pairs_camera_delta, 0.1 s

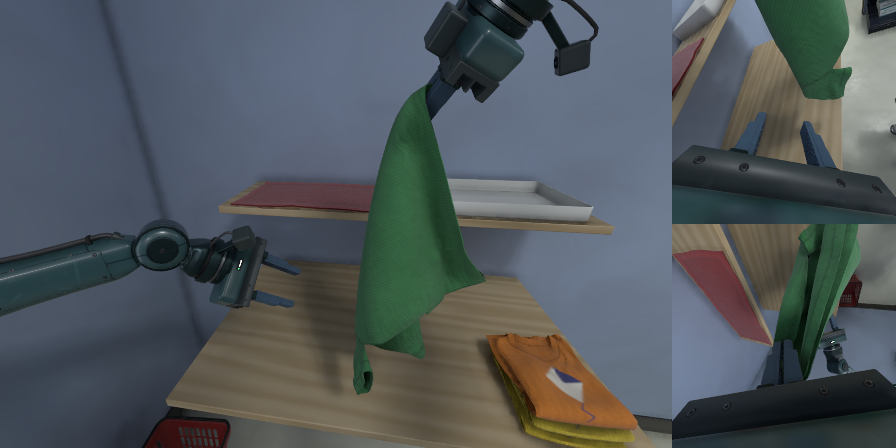R 101 -132 340, -40 52 76, -12 79 -60, 3. L -85 113 472, 73 41 55, -12 87 -48, 49. Base. Head 8 24. Camera 1375, 0 -91 -41

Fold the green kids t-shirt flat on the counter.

R: position x=+0 y=-1 z=+0 rotation rx=+0.1 ry=+0.0 rz=+0.0 grip=-1 | L: position x=-23 y=-4 z=-5 rotation rx=+0.8 ry=+0.7 rz=-0.4 | base forward=+0 left=+0 turn_left=+0.0 | head pan=+0.0 tilt=+0.1
